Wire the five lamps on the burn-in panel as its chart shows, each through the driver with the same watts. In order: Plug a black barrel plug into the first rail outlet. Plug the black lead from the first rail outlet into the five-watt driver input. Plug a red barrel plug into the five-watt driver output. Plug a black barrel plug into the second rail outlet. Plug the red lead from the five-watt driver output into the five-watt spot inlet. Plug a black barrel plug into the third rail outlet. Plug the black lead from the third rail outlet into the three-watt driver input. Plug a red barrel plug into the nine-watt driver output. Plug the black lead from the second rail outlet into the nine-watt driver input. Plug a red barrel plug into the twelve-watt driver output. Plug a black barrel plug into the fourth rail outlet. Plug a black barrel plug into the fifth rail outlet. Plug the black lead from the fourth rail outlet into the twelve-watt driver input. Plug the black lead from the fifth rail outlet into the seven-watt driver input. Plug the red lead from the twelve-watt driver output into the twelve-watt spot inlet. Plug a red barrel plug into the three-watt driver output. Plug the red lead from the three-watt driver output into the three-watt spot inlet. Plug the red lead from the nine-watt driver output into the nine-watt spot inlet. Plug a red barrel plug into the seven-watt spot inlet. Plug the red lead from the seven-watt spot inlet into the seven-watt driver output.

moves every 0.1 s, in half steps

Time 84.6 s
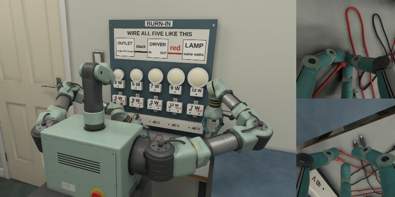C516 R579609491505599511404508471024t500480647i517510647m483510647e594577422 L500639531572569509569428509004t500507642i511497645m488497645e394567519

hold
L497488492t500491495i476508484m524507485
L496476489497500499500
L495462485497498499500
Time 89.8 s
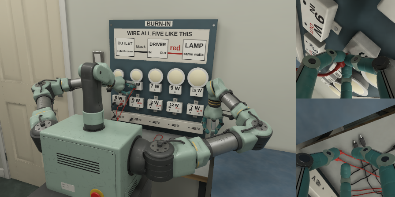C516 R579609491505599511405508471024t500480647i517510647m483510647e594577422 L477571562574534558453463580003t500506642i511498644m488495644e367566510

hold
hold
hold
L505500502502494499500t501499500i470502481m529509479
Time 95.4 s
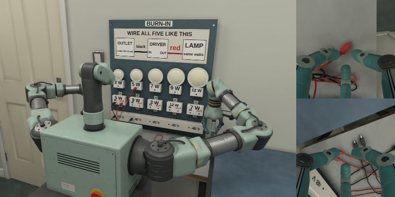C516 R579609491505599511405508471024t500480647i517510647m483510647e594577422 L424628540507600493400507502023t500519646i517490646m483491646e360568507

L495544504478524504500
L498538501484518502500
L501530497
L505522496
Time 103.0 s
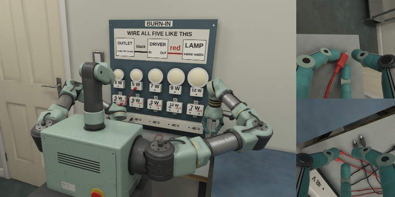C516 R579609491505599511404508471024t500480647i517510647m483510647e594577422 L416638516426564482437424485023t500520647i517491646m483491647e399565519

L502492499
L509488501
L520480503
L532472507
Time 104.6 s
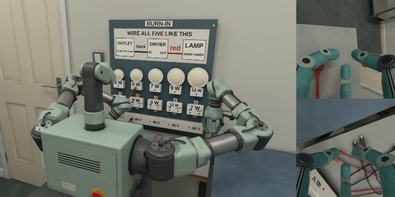C516 R580609491505599511404508471024t500480647i517510647m483510647e594577422 L424629519429569483433427484024t500520647i518490647m483490647e400558517

L451464522514502427500
L455468527516502422500
L461474533517504419500
L465478538517504419500
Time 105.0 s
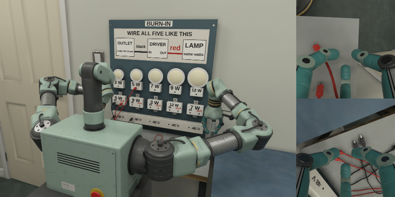C516 R579609491505599511404508471024t500480647i517510647m483510647e594577422 L418624523466594491408465481024t500520647i518490647m483490647e370561510

L467482544519504418500
L468486548518504421500
L473488548517502434500
L476490545512502451500
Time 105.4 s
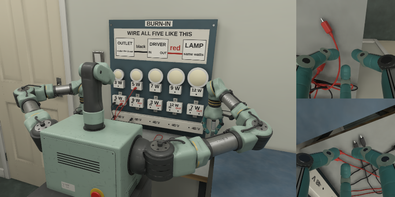C516 R579609491505599511405508471024t500480647i517510647m483510647e594577422 L414622531508600500402508482024t500520647i518490647m483490647e347572499

L486492533509500471500
L494496517
hold
hold
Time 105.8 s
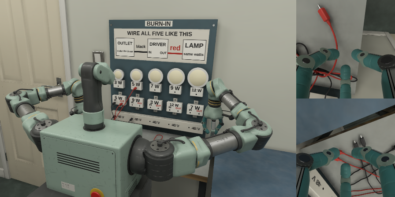C516 R579609491505599511404508471024t500480647i517510647m483510647e594577422 L413622535520598504404521483024t500520647i518490647m483490647e342575495

hold
L524488489500506500500
L549478482503514501500
L565472479505532502500
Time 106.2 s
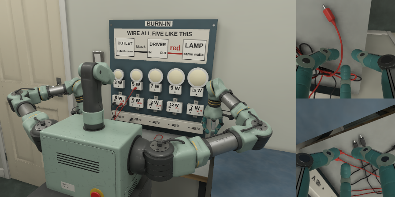C516 R579609491505599511405508471024t500480647i517510647m483510647e594577422 L417620534520598503403521486024t500520647i518490647m483490647e344574496

L561474480508550504500
L549480482510568503500
L539484486512578504500
L534486488512582504500e530478519
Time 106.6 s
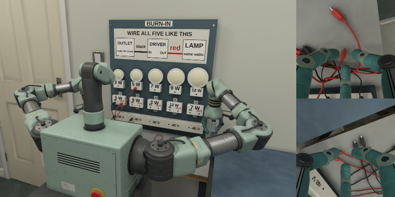C516 R579609491505599511405508471024t500480647i517510647m483510647e594577422 L425617532519598502404518522024t500520647i518490647m483490647e350571501

L532486488512584504500e530476517
L530486489512584504500e531474516
L528488490511584502500
L526488490511586502500
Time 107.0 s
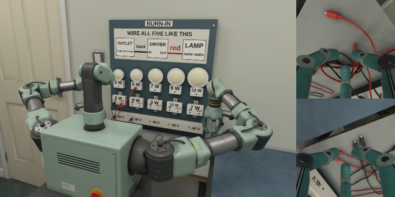C516 R579609491505599511405508471024t500480647i517510647m483510647e594577422 L429616530518598500421514559024t500520647i518490647m483490647e354567503

L524490491511586502500
L524490491511586500500
L524490491511584500500
L524492491511584500500
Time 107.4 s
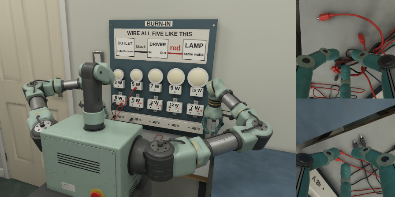C516 R579609491505599511405508471024t500480647i517510647m483510647e594577422 L434614529516599497461509592024t500520647i518490647m483490647e358565505

L524492491511584500500
L524492491510586498500
L524492491510586498500
L523494492510586498500
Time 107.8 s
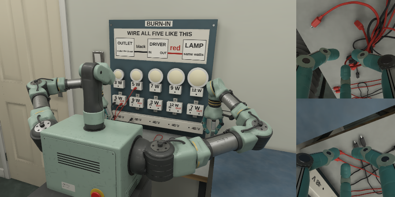C516 R579609491505599511405508471024t500480647i517510647m483510647e594577422 L437614528515599496501504600024t500520647i518490647m483490647e362563507

L523494494510586498500
L523496494510586498500
L523496494508586497500
L523498492508586497500
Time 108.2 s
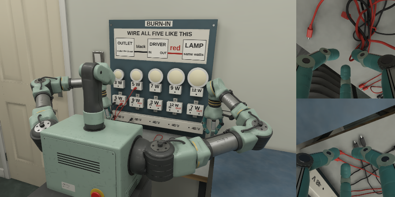C516 R579609491505599511405508471024t500480647i517510647m483510647e594577422 L441613527513599494551499586024t500520647i518490647m483490647e366561508

L523498492507584495500e529486509
L523498494507584495500
L523498494509584495500
L523500494507586495500
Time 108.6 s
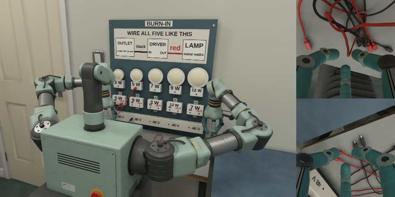C516 R579609491505599511405508471024t500480647i517510647m483510647e594577422 L445613526512599492584494554024t500520647i518490647m483490647e370559509

L523502494507586495500
L524504496506586494500
L524508496506586494500
L522510496506586494500
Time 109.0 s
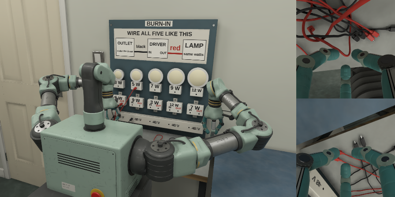C516 R579609491505599511404508471024t500480647i517510647m483510647e594577422 L449614526511599490599490510024t500520647i518490647m483490647e375558511

L522512496506586494500
L520514497505584492500
L519516499505584492500i500501499
L517520500504584492500
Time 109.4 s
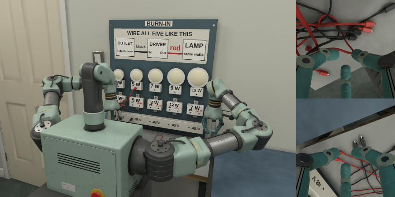C516 R579609491505599511405508471024t500480647i517510647m483510647e594577422 L452616525509599488594487470024t500520647i517489647m483490647e379559513

L515524501504586492500
L513528502503586490500i500501500
L512532504505586490500
L511538507502584489500
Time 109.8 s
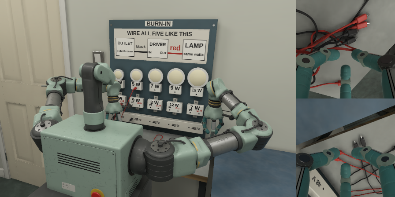C516 R579609491505599511405508471024t500480647i517510647m483510647e594577422 L455622526508599486566484426024t500520647i517490646m483490647e382560514

L511542507503578490500
L508534504502556493500
hold
hold
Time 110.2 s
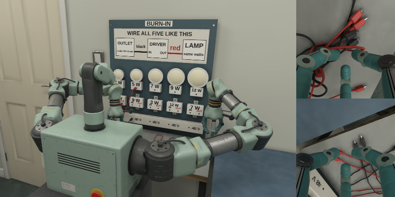C516 R579609491505599511405508471024t500480647i517510647m483510647e594577422 L456627527507599484541483410023t500520647i517490646m483490647e384563516

hold
L497498499
hold
L497490499
L496476499i500499500
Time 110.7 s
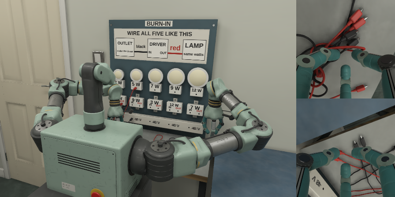C516 R579609491505599511404508471024t500480647i517510647m483510647e594577422 L456627527507599484540483410023t500520647i517491646m483490647e384563516

L496458499
L497442497
L501438485500502500500
L506442470i501500500
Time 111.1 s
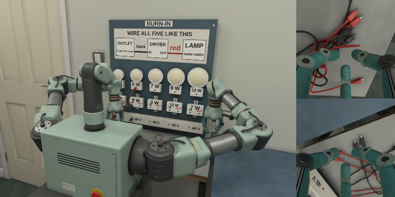C516 R579609491505599511405508471024t500480647i517510647m483510647e594577422 L456618526507599484540483410024t500520647i517490646m483490647e384559514

L513456459
L515472454500500500500
L513486459
hold
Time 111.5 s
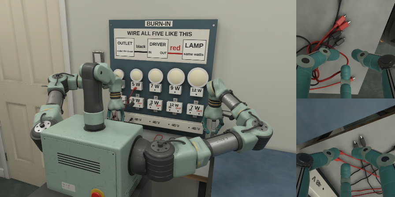C516 R579609491505599511404508471024t500480647i517510647m483510647e594577422 L458614520507599485540483410024t500520647i517490646m483490647e385556514

hold
L500498494
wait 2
L497508499497500499500
L496520501495502498500
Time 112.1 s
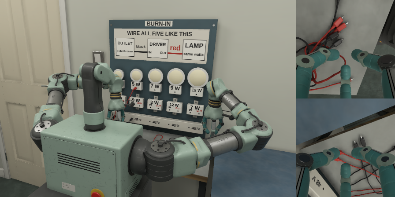C516 R579609491505599511405508471024t500480647i517510647m483510647e594577422 L459614519507599484540483410024t500520647i517490646m483490647e385556514

L494532502490502495500
L493536505487502494500
L493538505485502493500
L495538504485504493500
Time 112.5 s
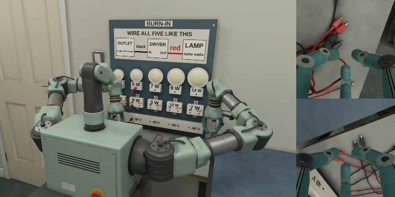C516 R579609491505599511405508471024t500480647i517510647m483510647e594577422 L458620519509597478538476411024t500520647i517490646m483490647e384561515

L494538502485504493500
L494538502485504493500
L495536504485504493500
L495536504485504495500
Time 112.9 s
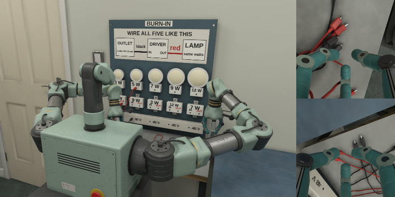C516 R579609491505599511405508471024t500480647i517510647m483510647e594577422 L458625520512595471535468412024t500520647i517490646m483490647e383567516

L495538504487502494500
L494538502490502495500
L496536501
L498534501
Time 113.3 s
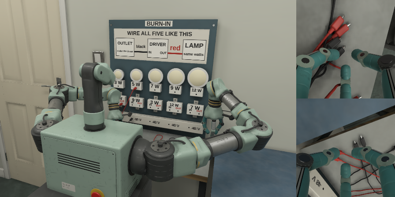C516 R579609491505599511405508471024t500480647i517510647m483510647e594577422 L457632520514592463533461414024t500520647i517490646m483490647e383572517

L501530502
L505524502
hold
hold
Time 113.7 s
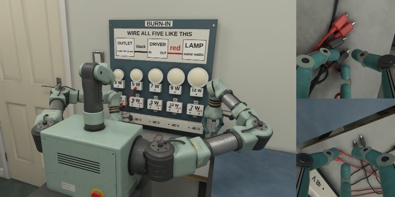C516 R579609491505599511405508471024t500480647i517510647m483510647e594577422 L458636521514592463533460414024t500520647i517490646m483490647e383575518

L500502500
Lt500495500i497502501m504502500
L497502499t500494500m505503500
Lt500494500i496503501e504496501
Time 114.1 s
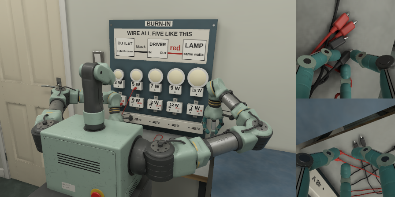C516 R579609491505599511405508471024t500480647i517510647m483510647e594577422 L458637521514592463533460414020t500517647i516491647m484491647e384575518

L499502496t500498499i499501499m502501499
L499502498t500494497i492505496m508505496
Lt500489495i486508492m514508493
Lt500485493i481511489m519510489
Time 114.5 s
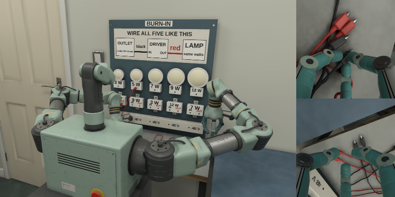C516 R579609491505599511404508471024t500480647i517510647m483510647e594577422 L458637521514592463533460414010t500511645i512494646m488494646e384574518

Lt500483491i477512485m523512485
Lt500485491i478511486m522511486
Lt500487493i480510488m520509488
Lt500489494i482508489m518508489
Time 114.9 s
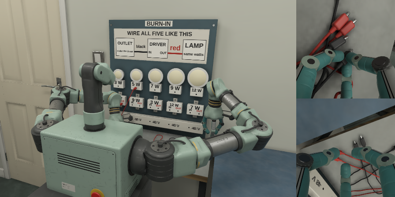C516 R579609491505599511404508471024t500480647i517510647m483510647e594577422 L458637521514592463533460414007t500509645i512495646m489496646e384574518

Li483508490m517507490
Lt500490495i484507491m516507491
Lt500491495
Li485507491m515506491
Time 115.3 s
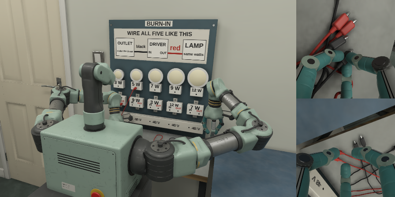C516 R579609491505599511405508471024t500480647i517510647m483510647e594577422 L458637521514592463533460414007t500510645i512495646m488496646e384574518

hold
Lt500491496i485507492m515506492
Lt500489494i483508490m517507490
L504490492t500484491i477511484m523511484
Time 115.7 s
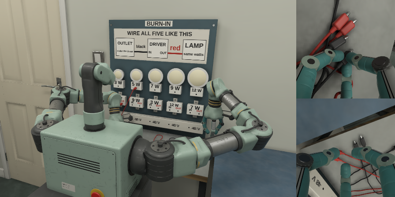C516 R579609491505599511405508471024t500480647i517510647m483510647e594577422 L458637521514592463533460414007t500510645i512495646m488496646e384574518

L509478484501498502500t500483490i476512483m524512483
L515468477503496501500
L518462474503492503500i476512483
L530460472510482505500
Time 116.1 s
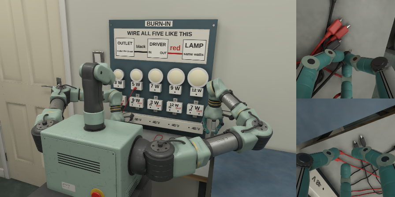C516 R579609491505599511405508471024t500480647i517510647m483510647e594577422 L460633518514592464536461415004t500506644i512495646m489496646e385572518

L544458469516470509500
L556462467522458513500
L560466467524450515500
L562472471526446514500
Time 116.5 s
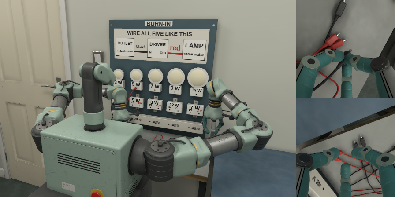C516 R579609491505599511404508471024t500480647i517510647m483510647e594577422 L469628514514597478556474421004t500506643i512495646m489496646e390567518

L561478474528444511500
L559482476529444509500
L558484477530442506500
L556484479531440504500
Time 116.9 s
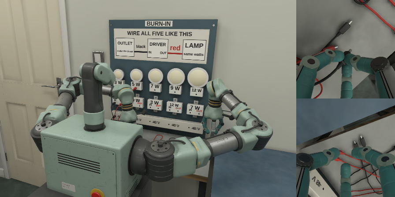C516 R579609491505599511404508471024t500480647i517510647m483510647e594577422 L479625511512599498579489439004t500506643i512495646m489496646e400560517

L557486481532438499500
L558488485533436497500
L560488489534434494500
L563488496537430491500
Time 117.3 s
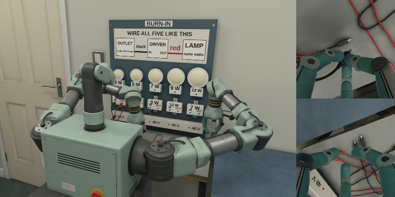C516 R579609491505599511404508471024t500480647i517510647m483510647e594577422 L488624509510598519595496468004t500506643i512495646m489496646e413555515

L560488506539428486500
L551488524542428481500
L536492540542428476500
L516496556543428472500
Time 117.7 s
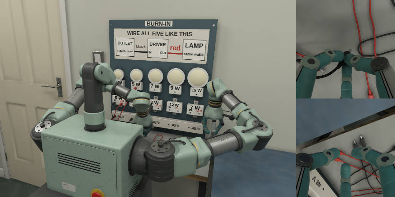C516 R580609491505599511404508471024t500480647i517510647m483510647e594577422 L496622514507590544599490506004t500506643i512495646m489496646e427550511

L502498565543430467500
L496500572546434462500
L496500576547436459500
L502502582547440455500
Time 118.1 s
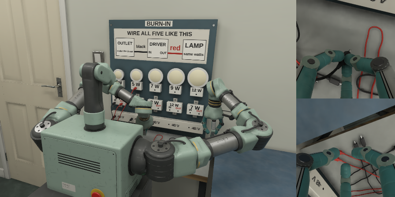C516 R579609491505599511405508471024t500480647i517510647m483510647e594577422 L496622526503575566587466535004t500506643i512495646m489496646e433550510

L508502586547444453500e545516490
L515502588543452455500e548512487
L519500587539462460500e550508484
L522498577528474471500e539514490
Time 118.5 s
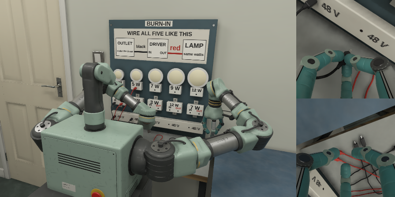C516 R579609491505599511404508471024t500480647i517510647m483510647e594577422 L499622541499558582565438544004t500506643i512495646m489496646e439552508

L520498565518484481500
L514498544
L506496523504496494500t500490494i475511483m525511483
hold
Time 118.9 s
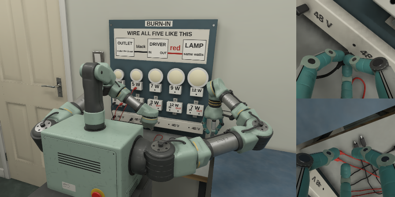C516 R579609491505599511404508471024t500480647i517510647m483510647e594577422 L501622548498553585559432544003t500504642i512496645m489497645e442554507

hold
L497498499
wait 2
Li474510483m525510483
L496498499
hold
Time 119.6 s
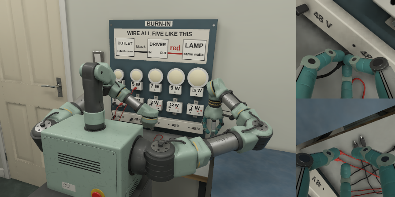C516 R579609491505599511404508471024t500480647i517510647m483510647e594577422 L501622548498553585558432544003t500504643i512496645m489497645e442554507

hold
hold
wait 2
Li474509483
hold
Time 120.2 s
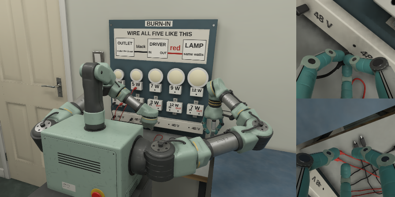C516 R579609491505599511404508471024t500480647i517510647m483510647e594577422 L501622548498553585558432544003t500504643i512496645m489497645e442554508

hold
L499496503506502498500
L500496506511502496500
L502496512i473509482m526509483
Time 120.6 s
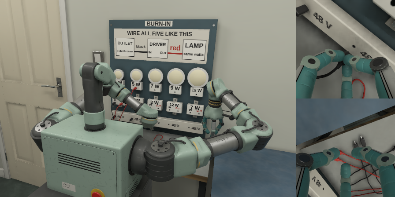C516 R579609491505599511404508471024t500480647i517510647m483510647e594577422 L501622549499551586558430542003t500504643i512496645m489497645e442554507

L504496516508502497500
L504496518
L504496516
L502496510
